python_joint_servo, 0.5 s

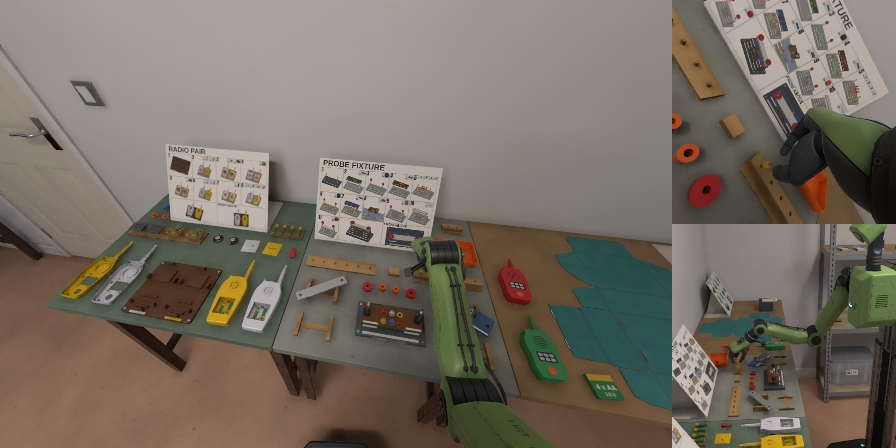R joints 23 9 87 -68 -16, 622 -262 70, 9 -31 -95, 99 16 4, 9, tips 15 30 124, 15 64 126, 7 44 74, -10 40 66. Torso joints 719. Base. Camera 133 2 699, 73 2 -69, 2 -100 0
arm.servo_j([0.403, 0.162, 1.519, -1.192, -0.273])
arm.gripper.move(0.009)
arm.move_thumb(0.015, 0.030, 0.124)
arm.move_index(0.015, 0.064, 0.126)
arm.move_middle(0.007, 0.044, 0.074)
arm.move_ring(-0.010, 0.040, 0.066)
torso.move(0.719)
base.move(0.000, 0.000, 0.000)

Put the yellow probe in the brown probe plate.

arm.servo_j([0.383, 0.159, 1.451, -1.103, -0.278])
arm.gripper.move(0.002)
arm.move_thumb(0.015, 0.034, 0.124)
arm.move_index(0.016, 0.058, 0.126)
arm.move_middle(0.007, 0.044, 0.075)
arm.move_ring(-0.010, 0.040, 0.065)
